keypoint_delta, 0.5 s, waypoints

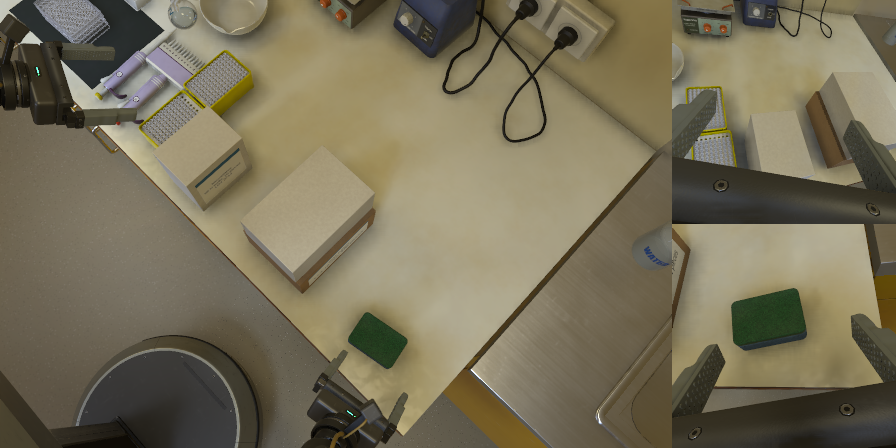R 63 956 29, 43 67 61, 82 0 -57, 110. L -325 732 450, 81 50 32, 41 -8 -91, 110. Camera 1060, 1 95 30, 100 -1 0

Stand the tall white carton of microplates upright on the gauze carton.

R500500500501501500500501500 L570644420471552580391531525
